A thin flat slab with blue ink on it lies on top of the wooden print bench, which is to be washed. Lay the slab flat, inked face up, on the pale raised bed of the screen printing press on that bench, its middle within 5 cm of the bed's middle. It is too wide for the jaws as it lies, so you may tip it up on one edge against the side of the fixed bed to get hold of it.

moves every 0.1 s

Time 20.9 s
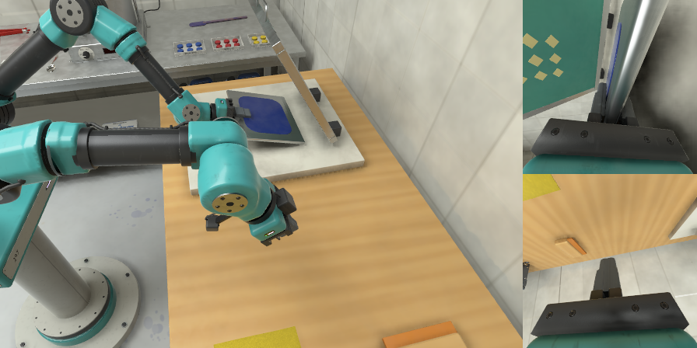C547 R512637344549586516478495597000 L489676479595523521477597495015

hold
hold
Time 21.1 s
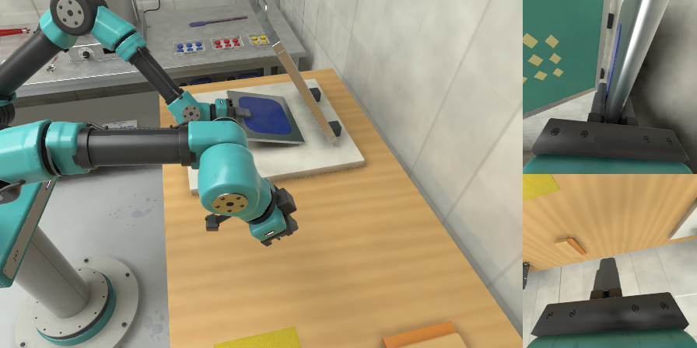C547 R512637344549586516478495597000 L489676479595523521478597495015

L500500500500500503540
L500500500500500503540
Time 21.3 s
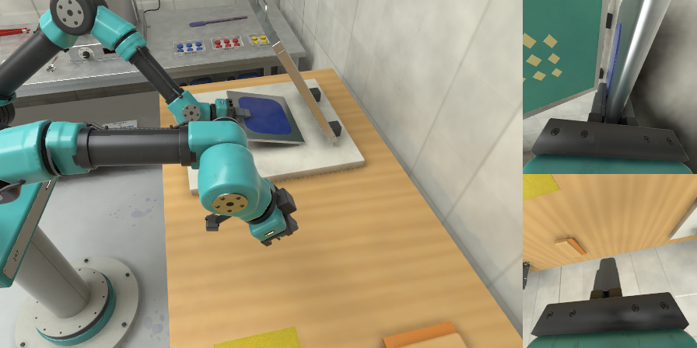C547 R512637344549586516478495597000 L489676479594526521475597494015

L501498500500500501540
L500501500500500502539
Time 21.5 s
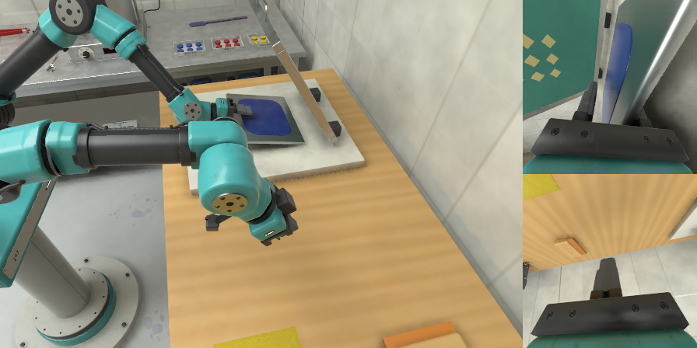C547 R512637344549586516478495597000 L489676479594526521474596494047

L499501500499500505500
L498502500498500509500
